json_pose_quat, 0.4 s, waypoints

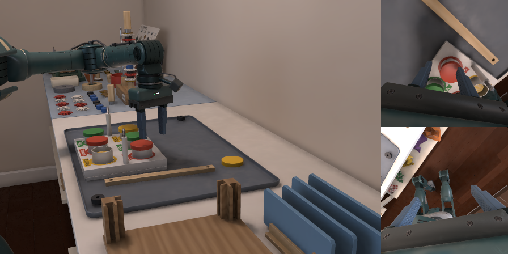R 269 -175 296, 0 0 -100, 0 -100 0, 110. L 452 329 99, 1 -1 -100, -54 -84 0, 53. Base. Camera 860 -733 448, -26 92 -29, 96 27 -2
{"right": {"position": [0.269, -0.175, 0.296], "rotation": [0.001, -1.000, 0.000, 0.002], "gripper": 0.110}, "left": {"position": [0.452, 0.329, 0.099], "rotation": [0.003, 0.960, -0.280, 0.005], "gripper": 0.053}, "base": [0.000, 0.000, 0.000]}

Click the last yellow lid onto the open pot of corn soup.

{"left": {"position": [0.589, 0.368, 0.078], "rotation": [0.008, 0.991, -0.113, 0.073], "gripper": 0.071}}
